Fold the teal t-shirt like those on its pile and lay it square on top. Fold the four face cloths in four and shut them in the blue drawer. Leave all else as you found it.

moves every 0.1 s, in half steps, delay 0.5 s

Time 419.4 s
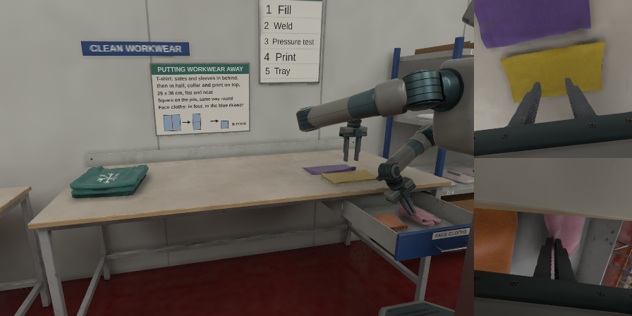C514 R703648563553584511583446517006e735562596 L644599612500600499598500520049e577537562

R541450507491500533500
R545452508491500533500
R549454509492500535500
R551460509492500535500
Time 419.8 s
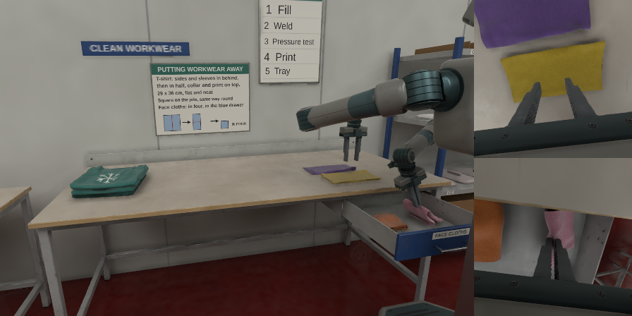C514 R708639564536593508591463519006e752554603 L644599612500600499598500520049e577537562

R553470510492500535500
R555480512492500535500
R555490510492500535500
R553494510493500531500e659464438
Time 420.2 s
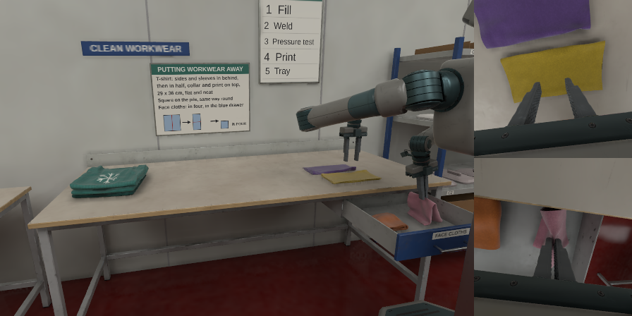C514 R715631565517598504596483520006e774547606 L645599612500600499598500520049e577537562

R549498509494500529500e639464434
R539498509495500523500
R529498506496500518500
R518498504498500510505
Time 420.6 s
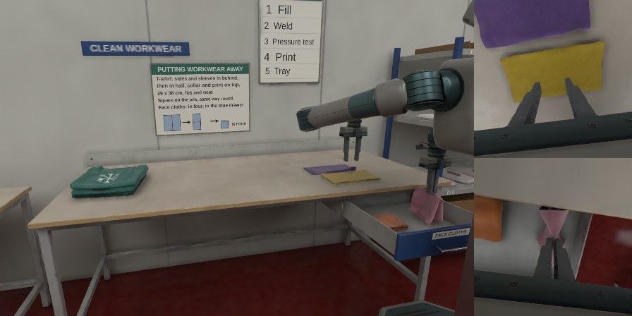C514 R725627567496600499598504520005e803541600 L645599612500600499598501520049e577537562

hold
hold
hold
hold
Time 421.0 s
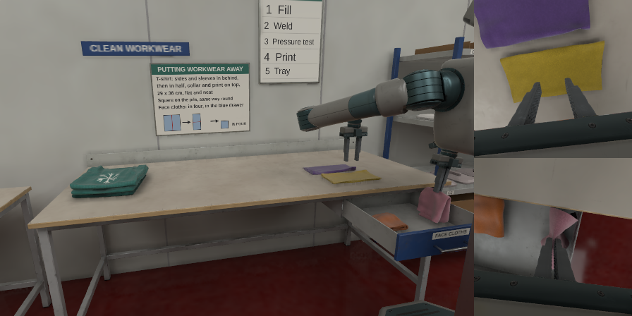C514 R732627569482598496596519520005e823536589 L645599612499600499598501520049e577537562

hold
hold
hold
R497498495
